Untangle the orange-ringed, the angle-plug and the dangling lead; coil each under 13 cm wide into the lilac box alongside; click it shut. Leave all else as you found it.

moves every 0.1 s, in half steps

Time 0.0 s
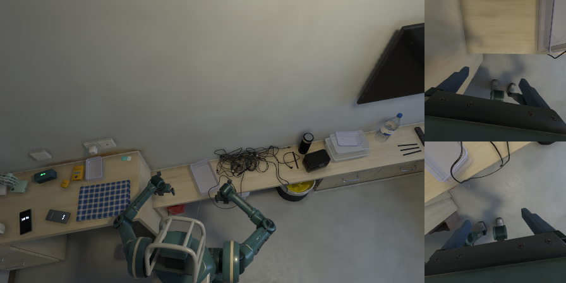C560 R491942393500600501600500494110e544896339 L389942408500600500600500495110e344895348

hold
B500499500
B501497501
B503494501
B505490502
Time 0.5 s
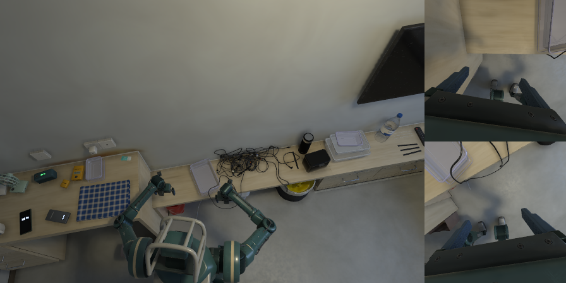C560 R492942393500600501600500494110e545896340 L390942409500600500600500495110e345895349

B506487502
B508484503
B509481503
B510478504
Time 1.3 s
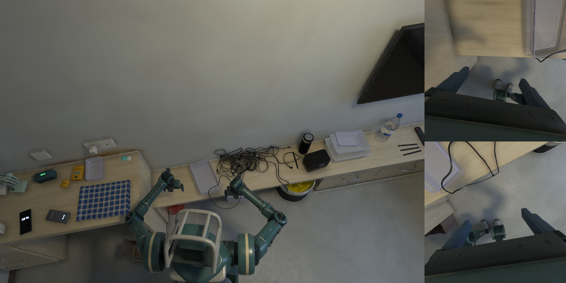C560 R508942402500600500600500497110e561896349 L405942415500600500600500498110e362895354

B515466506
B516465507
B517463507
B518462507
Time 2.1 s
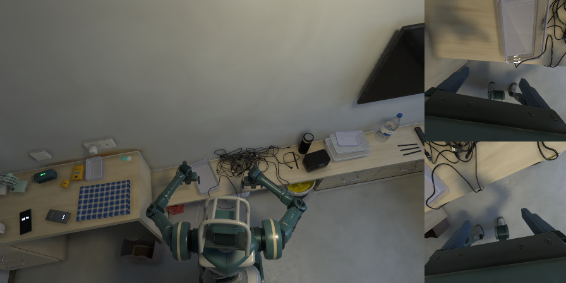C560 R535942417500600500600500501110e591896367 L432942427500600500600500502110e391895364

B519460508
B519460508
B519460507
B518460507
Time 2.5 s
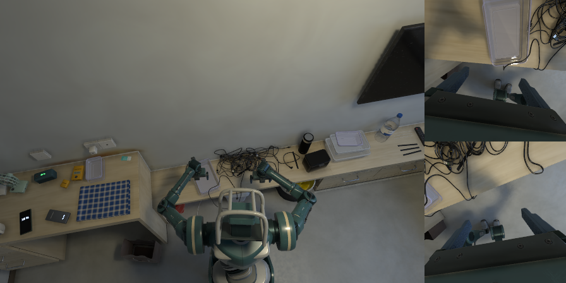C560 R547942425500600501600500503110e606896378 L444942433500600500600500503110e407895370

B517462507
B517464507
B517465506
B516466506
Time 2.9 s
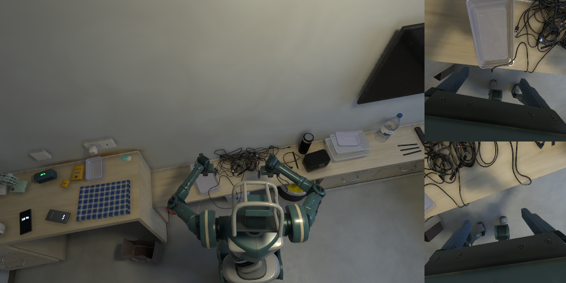C560 R562942435500600500600500505110e620896387 L459942440500600500600500506110e421895376

B515468506
B513470506
B512473505
B511476504
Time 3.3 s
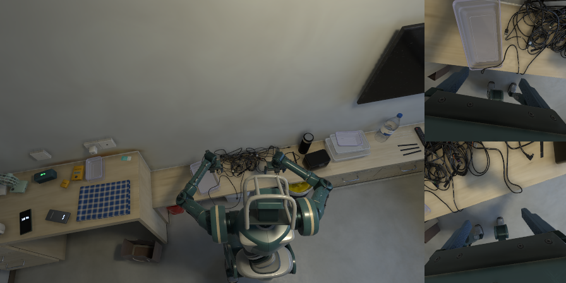C560 R573942442500600500600500506110e631896395 L470942445500600500600500507110e432895380

B510479504
B509481503
B508484503
B506487502
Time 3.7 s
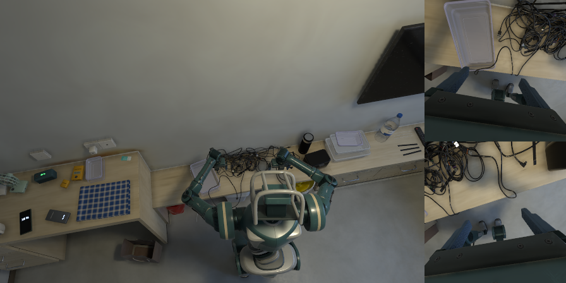C560 R579942447500600500600500507110e638896400 L476942449500600500600500508110e440895384

B504491502
B502494501
hold
hold
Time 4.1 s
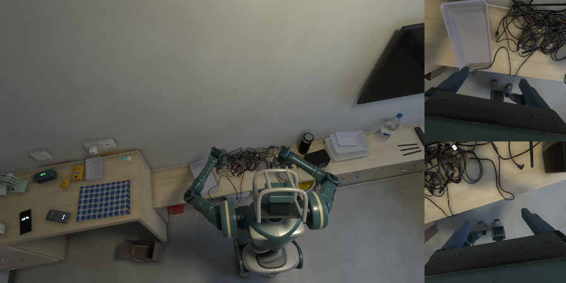C560 R582942448500600500600500508110e641896402 L479942450500600500600500509110e442895385

hold
R503490497505484505460 L514496493501536496460
R504480493512470509460 L528490488504570491460
R507474489516462512460 L537486484505588489460
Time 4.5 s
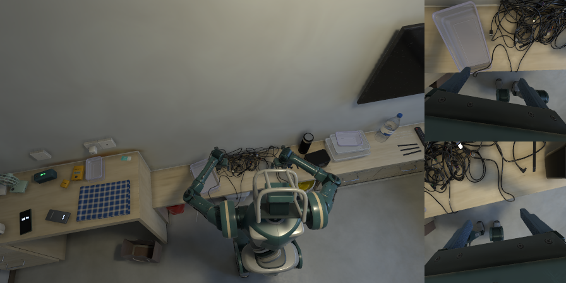C560 R582940448496600504598503518100e644895400 L481941449503600501599497484100e441894384

R505474489516462512460 L535486484505586489460
R504474491514462512460 L535488484505588489460
R505476489514462512460 L535486484505588489460
R505476489514464512467 L535488484503586488460
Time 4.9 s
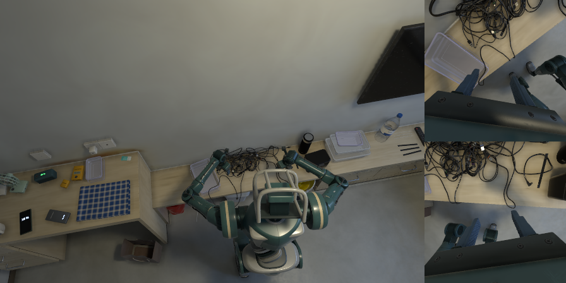C560 R583935445486598513589507545064e652892396 L488939445511599500570492429064e439893384

R505474489516462512500 L535486484503588488466
R505474489516462512500 L533488481505588489500
R505474489514464512500 L533488481505588489500
R505474489514464512500 L533488481505588489500
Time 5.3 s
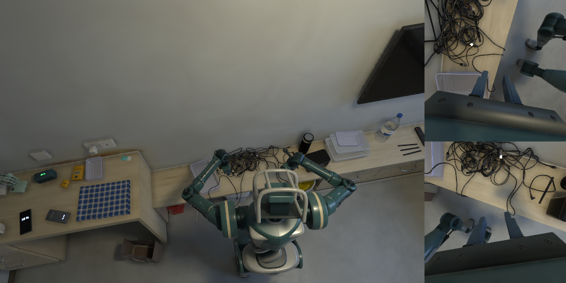C560 R584929443474595518573507568040e659888390 L496936442517598494514491401030e440891386

R503474486516462512500 L531486483503588488500
R503474486516462512500 L531486481503588488500
R503472486514462512500 L531488481505588489500
R503472486514462512500 L531488483505586487500
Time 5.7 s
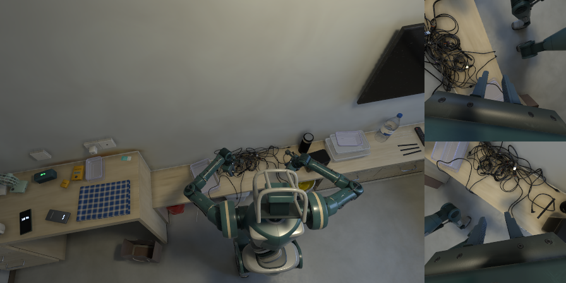C560 R585924440461590519551504586040e666883384 L502933438518597485452495412030e443889390

R505476489514464510500 L529488482505582489500
R504486493509478506500 L517492490502552492500
R500494498503492503500 L507496496501520496500
L500500500
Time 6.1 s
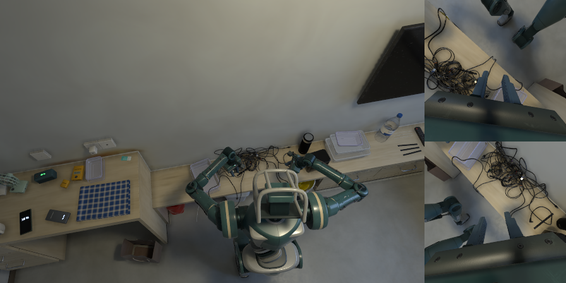C560 R585920439453587518536500593040e669880381 L506931436517596480422500437030e445889393

hold
hold
R500506500 L500506500
R500514500e502510500 L500514500e500510502
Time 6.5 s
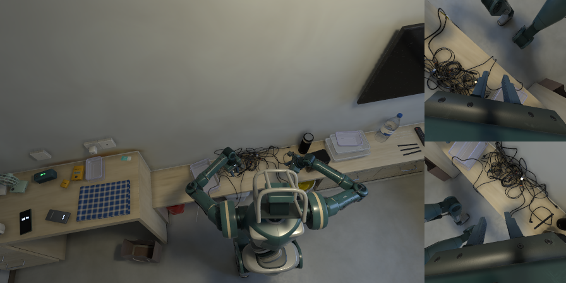C560 R585920439453587518536500593040e669880381 L506932436517597480422500437030e445889393

R500526498e502524500 L500526500e499522504
R500536500e502536500 L500536500e500536502
R500542500e500542500 L500542500e500542500
R500552500e500546498 L500552500e502546499
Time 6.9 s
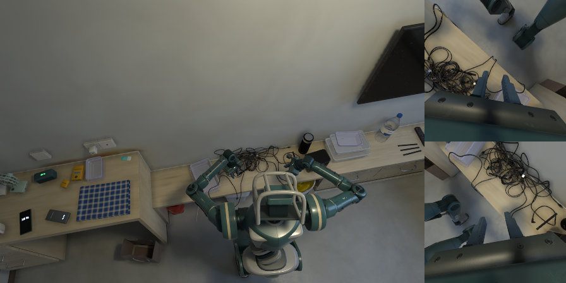C560 R585929438453587518536500593040e669887381 L506940436517597480422500437030e445895393

R500552500e500546498 L500552500e502546499
R500546500e500544500 L500546500e502544500
R500544500e500544500 L500544500e502544500
R500542500e500542500 L500542500e500540502
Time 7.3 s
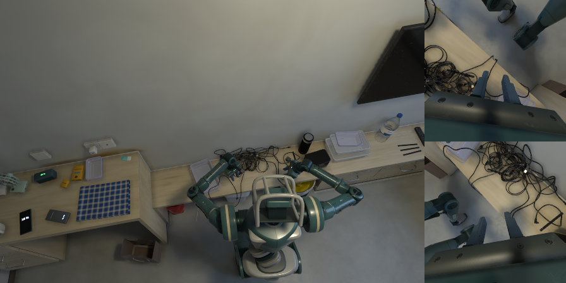C560 R585939438453587518536500593040e669896381 L506951436517597480422500437030e445905393

R500542500e500542500 L500542500e501542502
R500544500e500544500 L500544500e502544500
R500542500e500542500 L500542500e502542500
R500540500e500540500 L500540500e500540502
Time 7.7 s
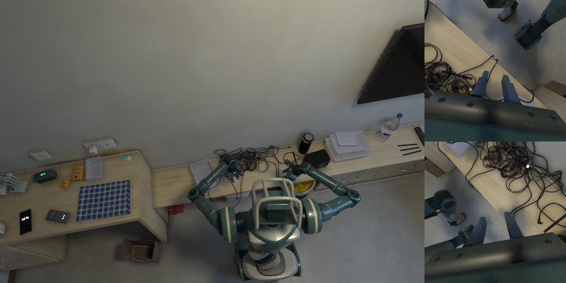C560 R585948438453587518536500593040e669905381 L506959436517597480422500437030e445914393

R500540500e500542500 L500540500e500542502
R500544500e500544500 L500544500e502544500
R500542500e500542500 L500542500e502542500
R500538500e500540500 L500538500e500540502
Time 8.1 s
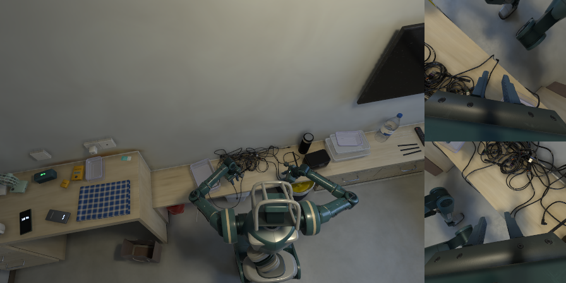C560 R585957438453587518536500593040e669914381 L506968436517597480422500437030e445923393

R500542500e500542500 L500540500e500542502
R500542500e500544500 L500542500e500542500
R500542500e500542500 L500542500e502542500
R500542500e500542500 L500542500e502542500
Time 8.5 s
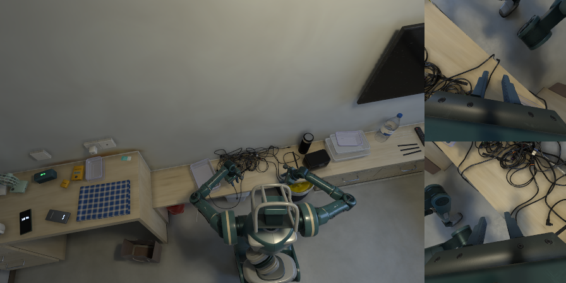C560 R585966438453587518536500593040e669923381 L506977436517597480422500437030e445931393

R500542500e500540500 L500542500e500542500
R500540500e500542500 L500542500e500542502
R500536500e500542500 L500538500e500540502
R500530500e501538502 L500530500e500538502
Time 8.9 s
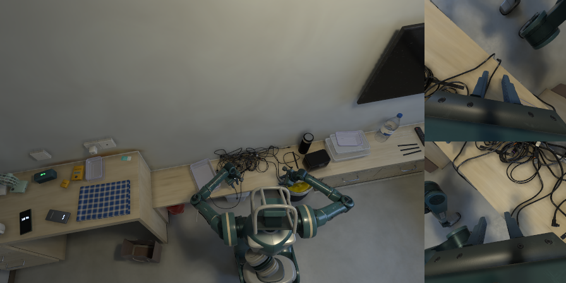C560 R585974438453587518536500593040e669932381 L506985436517597480422500437030e445940393

R500522500e501528502 L500520500e500528502
L500510500
hold
hold
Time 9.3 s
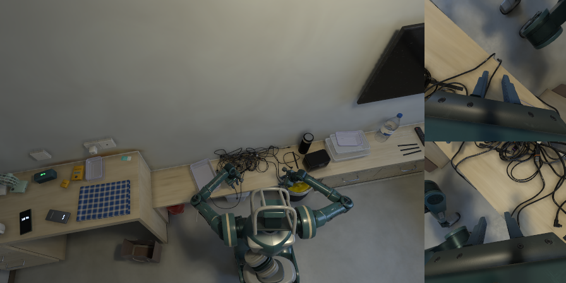C560 R585975438453587518536500593040e669935381 L506987436517597480422500437030e445944393

hold
hold
R500502500 L498524500500500502494
L496546499
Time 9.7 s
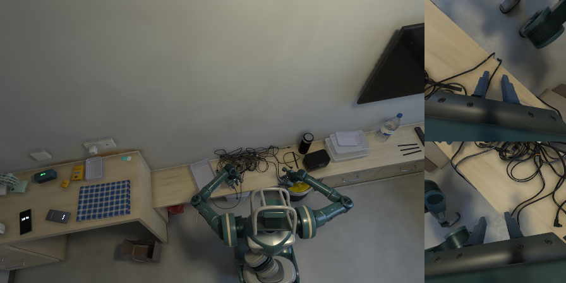C560 R585976438453587518536500593040e669935381 L506990436516597480422500437024e445944393

L497558497
L497554497
L498534500
L500514500
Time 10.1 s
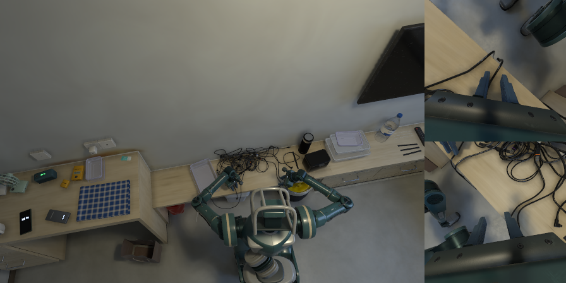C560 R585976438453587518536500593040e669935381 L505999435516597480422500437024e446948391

hold
L500500500
hold
L500504500
L500508500
L500510500
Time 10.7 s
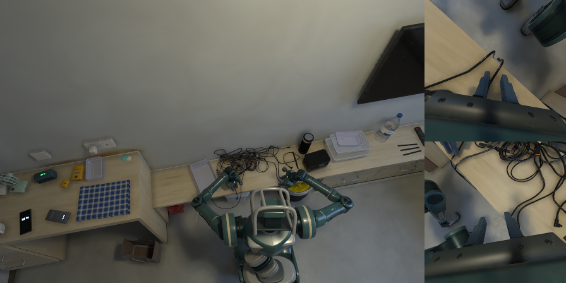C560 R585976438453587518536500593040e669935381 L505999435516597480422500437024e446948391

L500510500
L500510500
L500512500
L500512500
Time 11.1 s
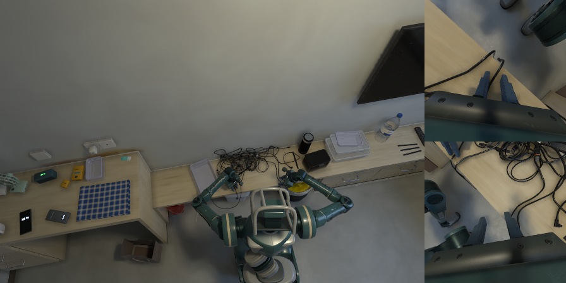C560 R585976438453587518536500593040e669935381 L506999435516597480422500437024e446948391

L500500500
hold
hold
hold
hold
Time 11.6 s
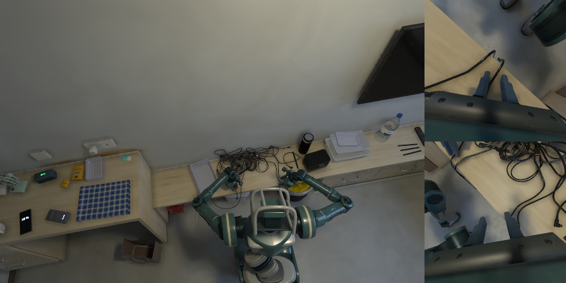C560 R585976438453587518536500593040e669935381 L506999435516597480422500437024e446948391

hold
L500500500500500500476
hold
hold
hold
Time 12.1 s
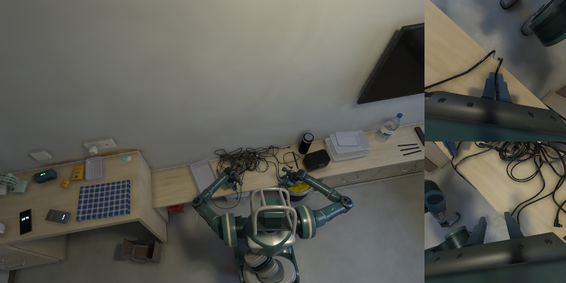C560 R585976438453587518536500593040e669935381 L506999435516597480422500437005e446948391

hold
hold
hold
hold
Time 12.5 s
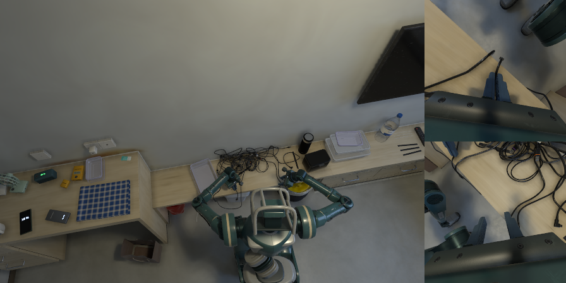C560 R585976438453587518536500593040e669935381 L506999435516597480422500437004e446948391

L501462496499494498500
L502424490497488495500
L503402488495486495500
L505406489493486494500
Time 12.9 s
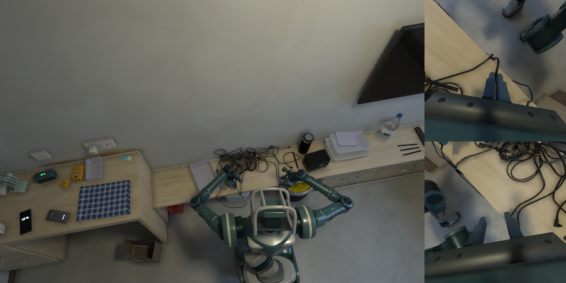C560 R585976438453587518536500593040e669935381 L506986433520596479427500431004e444945391

L510410494493486494500e492468515
L516416500493486494500e493456521
L531428509494480492500e504462526
L545440519492476490500
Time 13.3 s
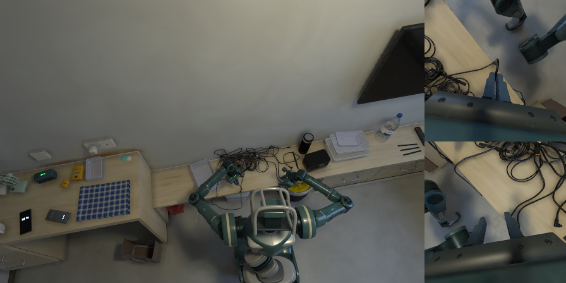C560 R585976438453587518536500593040e669935381 L511970434528593478437501422004e443938395

L562454532493472488500
L572464542493468486500
L577472547493468486500
L580472550493468486500
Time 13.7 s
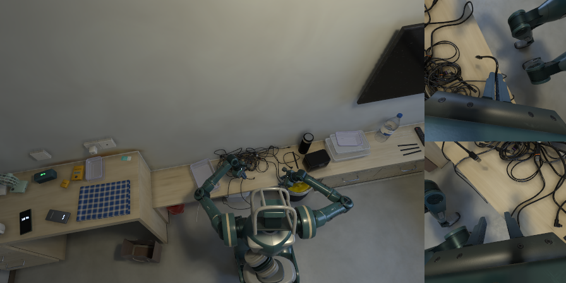C560 R585976438453587518536500593040e669935381 L526962443541589480455501411004e452937402

L582474551493468486500
L578474550493468486500
L550484531496480491500
L518494511
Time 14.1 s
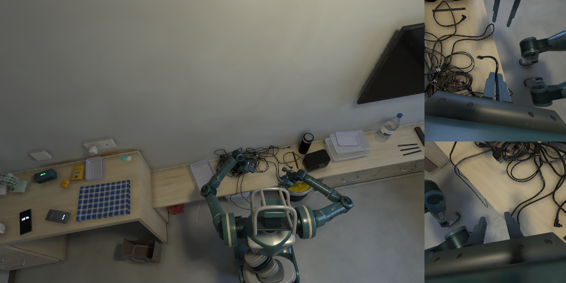C560 R585976438453587518536500593040e669935381 L539958451551585485472500404004e462936407

hold
hold
hold
L500500500
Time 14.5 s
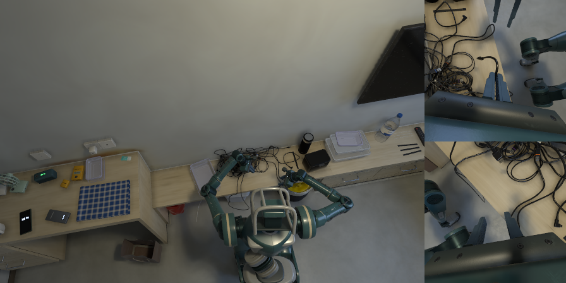C560 R585976438453587518536500593040e669935381 L539958451551585485472500404004e462936407

hold
hold
R473496518511496507500
R447492539519490515500
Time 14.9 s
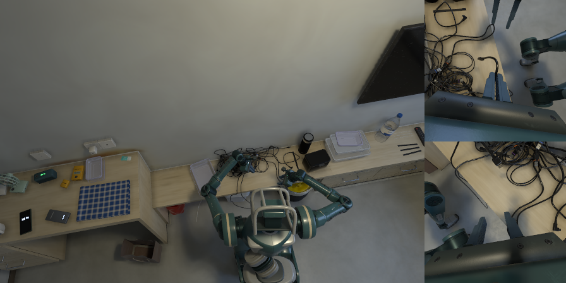C560 R582975441450584521534497594040e668936382 L539958451551585485472500404004e462936407

R433490548524488520500
R435488548524488518500
R435488546524488518500
R435488546524488518500
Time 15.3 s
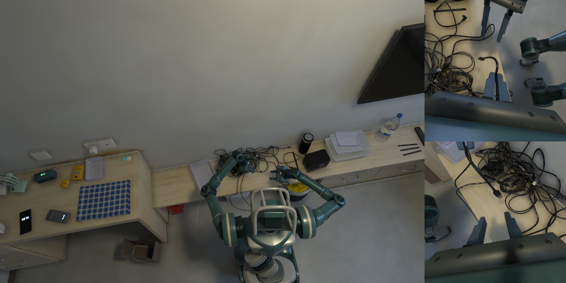C560 R568973451438572529527485595040e661943387 L539958451551585485472500404004e462936407

R435488546526490521500
R440488543524490518500
R463492526516494512500
hold
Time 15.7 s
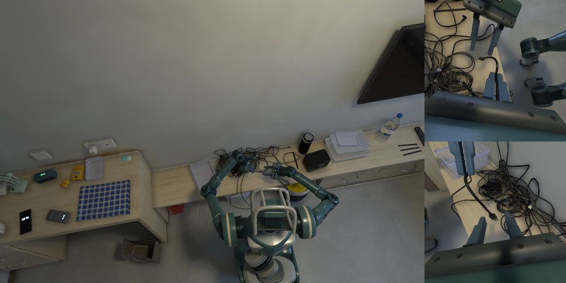C560 R558971458429561535523474594040e655949391 L539958451551585485472500404004e462936407

R500500502
R500500500
hold
hold
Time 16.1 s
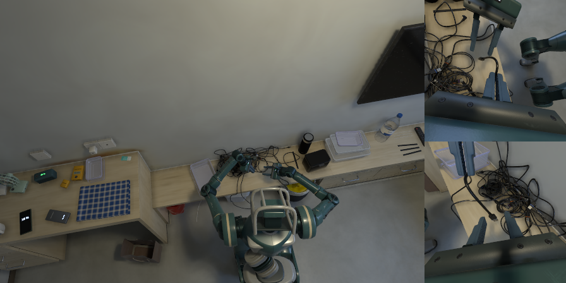C560 R558971458429561535524474594040e654949391 L539958451551585485472500404004e462936407

R489514503500500500494
R478526507
R469532507
R474528506500500500466
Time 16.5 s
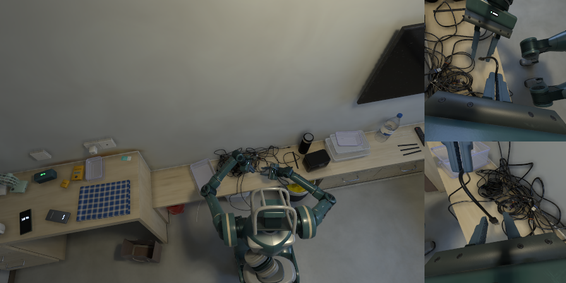C560 R554976459429561535524474594030e651952392 L539958451551585485472500404004e462936407

R483520504
hold
hold
hold
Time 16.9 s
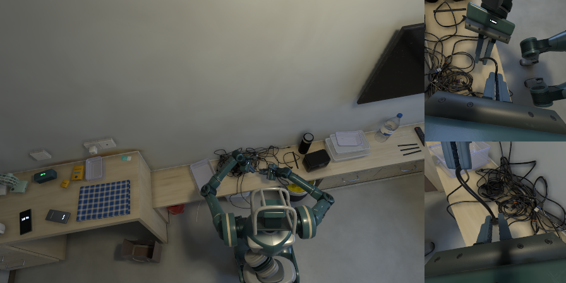C560 R552978460429561535523474594014e649953393 L539958451551585485472500404004e462936407

hold
hold
hold
hold
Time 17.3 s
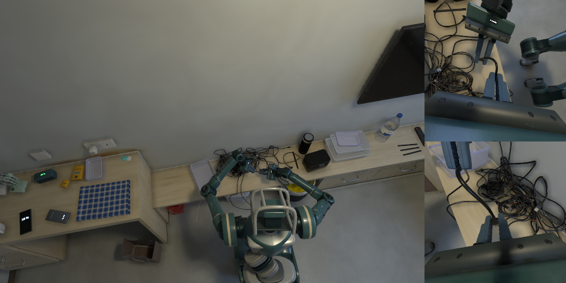C560 R552977460429561535523474594014e649953393 L539958451551585485472500404004e462936407

R519518480483508475500 L505542497501500504500
R538536462469518451500 L508586494504500509500
R543540457463524440500 L511608490503500511500
R537538458463524440500 L510600492503498511500
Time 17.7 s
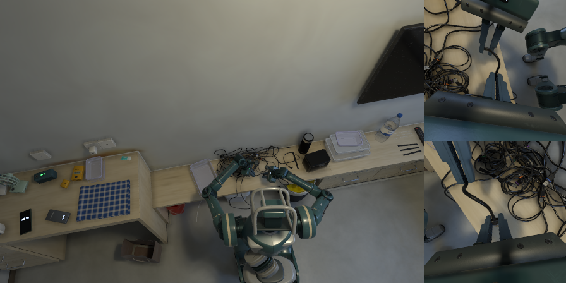C560 R559984453456586526529486595014e647950397 L540974449546588486472500404004e463942405

R530532460464522444500 L510592494503498511500
R523528462467520449500 L510586494503500511500e512522493
R514524466472518454500 L510578494504500509500e512518495
R509522471475514459500 L507568496502500507500
